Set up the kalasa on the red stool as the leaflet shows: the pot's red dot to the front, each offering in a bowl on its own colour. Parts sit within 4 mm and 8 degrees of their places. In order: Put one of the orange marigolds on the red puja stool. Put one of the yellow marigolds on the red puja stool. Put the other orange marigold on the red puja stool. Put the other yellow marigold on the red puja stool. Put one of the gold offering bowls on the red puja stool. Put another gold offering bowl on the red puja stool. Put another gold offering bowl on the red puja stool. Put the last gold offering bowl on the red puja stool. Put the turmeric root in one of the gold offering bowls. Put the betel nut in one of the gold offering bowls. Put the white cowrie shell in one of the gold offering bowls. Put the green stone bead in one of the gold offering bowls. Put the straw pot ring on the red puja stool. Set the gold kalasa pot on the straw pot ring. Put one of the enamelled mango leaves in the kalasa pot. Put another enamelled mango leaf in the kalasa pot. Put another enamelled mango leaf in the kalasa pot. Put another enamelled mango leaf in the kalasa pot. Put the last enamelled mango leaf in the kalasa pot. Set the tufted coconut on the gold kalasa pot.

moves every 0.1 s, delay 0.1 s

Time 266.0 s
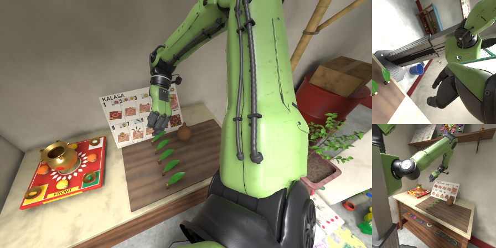C545 R471589333451583474543497410015t515526625i515567625m506544574r490540566e527504334 E450545

R500522500e500521501
R500525500e498522502
R500523500e499521501
R500522499e500521500
R500521499e500521500
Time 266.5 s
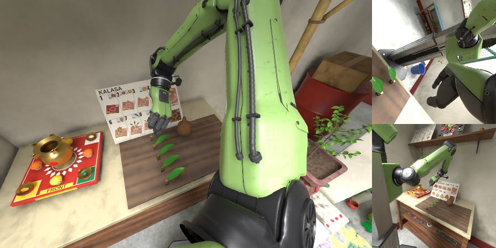C545 R471590333451583474543497410015t515526625i515567625m506544574r490540566e527504335 E450545

R500521500e500521500
R500521500e500521500
R500521500e500521500
R500519500e500520500
R500520500e500520500
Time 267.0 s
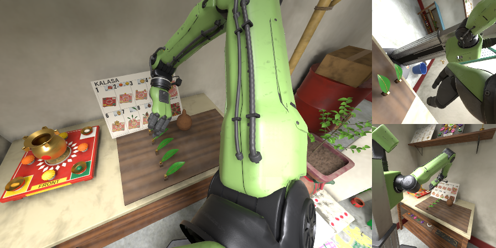C545 R471590333451583473543497410015t515526625i515567625m506544574r490540566e526504335 E450545

R500520499e500520500
R500520499e500520500
R500519500e501519500
R500520500e500520500
R500520500e500520500
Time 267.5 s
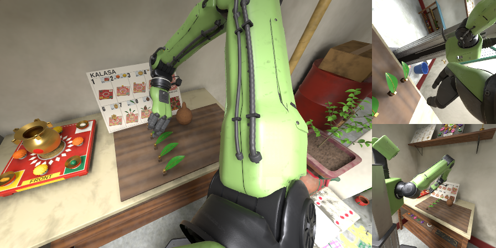C545 R471590333451583474543497410015t515526625i515567625m506544574r490540566e526504335 E450545

R500519500e500520500
R500520500e500520500
R500519500e500519500
R500518500e500519500
R500518500e501519499
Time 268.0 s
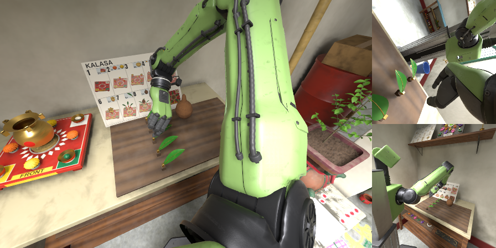C545 R471590333451583473543497410015t515526625i515567625m506544574r490540566e526504335 E450545

R500520499e501520500
R500518499e501519499
R500514500e502518498
R500509500e501512499
R500504500e500505500
